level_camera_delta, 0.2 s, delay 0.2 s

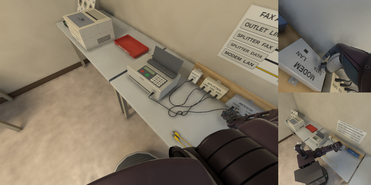R 551 595 286, 61 4 79, -4 100 -3, 12, tips 13 22 105, 13 57 106, 5 36 63, -8 33 56, -18 32 50. Base. Head -19 55. Camera 656, 0 82 57, 100 0 0

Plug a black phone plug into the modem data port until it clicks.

R491501507500499500501i500500500m500501499r500500500l500500500
